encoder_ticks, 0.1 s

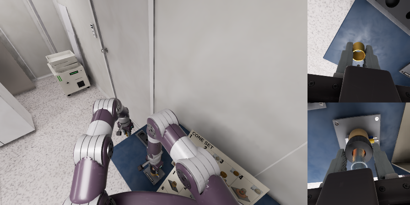R joints -38 66 4 107 0 3 78, 343 31 88, 0 0 -100, -65 -76 0, 51. L joints 5 66 11 70 0 32 -26, 545 236 127, 1 0 -100, -35 -94 0, 23. Torso joints 923. Base. Camera 26 9 953, 71 6 -70, 8 -100 0
1617,2803,2093,3262,2049,2081,2936,51,2110,2798,2176,2848,2047,2408,1753,23,923,0,0,2048

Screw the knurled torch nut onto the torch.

1618,2808,2082,3272,2073,2078,3213,41,2109,2798,2176,2849,2046,2408,1754,0,923,0,0,2048
